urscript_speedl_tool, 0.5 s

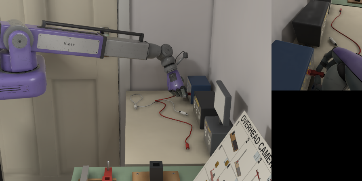R 240 689 1737, 52 83 23, -7 31 -95, 0, tips 14 38 105, 20 57 102, 7 32 70, -8 29 64, -17 31 57. Base. Camera 720, 0 36 93, 100 0 0

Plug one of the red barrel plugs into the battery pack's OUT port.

speedl(in_tool([0.000, 0.000, 0.000, 0.00, 0.00, 0.00]), a=5)
rq_move(255)
set_thumb([-0.005, -0.020, 0.017])
set_index([-0.005, 0.016, 0.017])
set_middle([0.000, 0.000, 0.000])
set_ring([0.000, -0.002, -0.002])
set_little([0.000, 0.000, -0.002])
set_base([0.000, 0.000, 0.000])
